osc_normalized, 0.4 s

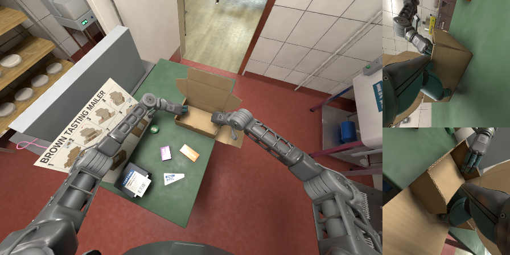R 573 -131 884, 33 -24 -91, 31 94 -13, 0, tips 15 39 123, 17 52 125, 4 51 125, -12 49 121. L 639 95 886, 55 -35 -76, 39 91 -14, 7, tips 14 -36 123, 21 -57 125, 4 -58 125, -13 -59 122. Base. Head 5 66. Camera 220 5 1567, 41 3 -91, 8 -100 0

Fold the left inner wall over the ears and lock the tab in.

[0.000, 0.000, 0.000, 0.000, 0.000, 0.000, 1.00, 0.000, 0.000, 0.000, -0.004, -0.013, -0.011, 0.000, 0.000, 0.000, 0.000, 0.000, 0.000, 0.001, 0.001, -0.023, 0.000, 0.000, 0.000, 1.00, 0.000, 0.000, 0.000, 0.000, 0.000, 0.000, -0.001, -0.003, 0.006, 0.000, 0.000, 0.000, 0.000, 0.000, 0.000, 0.000, 0.000]
